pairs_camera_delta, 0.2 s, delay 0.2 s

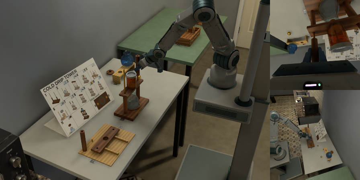R 16 -128 1823, -54 38 75, -60 46 -66, 23. Base. Camera 1167, -1 -83 -56

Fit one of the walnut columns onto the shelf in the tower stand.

position x=+1 y=+28 z=+19 rotation rx=-0.2 ry=-0.1 rz=-0.1 grip=-7 | base forward=+0 left=+0 turn_left=+0.0
